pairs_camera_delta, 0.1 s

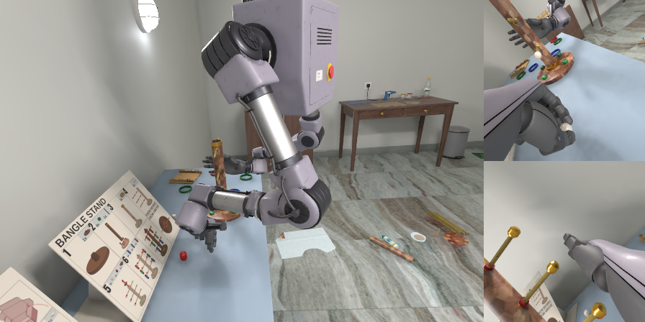R -93 31 1191, -47 25 -84, -86 -32 39, 28, tips 55 104 74, 30 139 102, 5 154 102, -20 144 98, -44 123 85. L -102 287 904, 10 91 41, -1 41 -91, 9, tips 15 -33 124, 21 -56 125, 5 -59 125, -11 -40 62, -27 -38 56. Base. Camera 1380, -7 -93 -36

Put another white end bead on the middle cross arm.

R: position x=-5 y=-25 z=-20 rotation rx=-0.4 ry=-3.1 rz=+7.8 grip=+1 thumb thumb_x=+0 thumb_y=+0 thumb_z=+0 index index_x=+0 index_y=+4 index_z=-5 middle middle_x=+0 middle_y=+0 middle_z=+0 ring ring_x=+0 ring_y=-1 ring_z=+0 little little_x=+0 little_y=+1 little_z=-1 | L: position x=+0 y=-19 z=+4 rotation rx=+7.0 ry=-2.4 rz=-4.4 grip=-9 thumb thumb_x=+1 thumb_y=-14 thumb_z=-4 index index_x=-1 index_y=+7 index_z=-2 middle middle_x=+0 middle_y=+7 middle_z=-3 ring ring_x=+0 ring_y=+0 ring_z=-3 little little_x=+0 little_y=+0 little_z=-1 | base forward=+0 left=+0 turn_left=+0.0
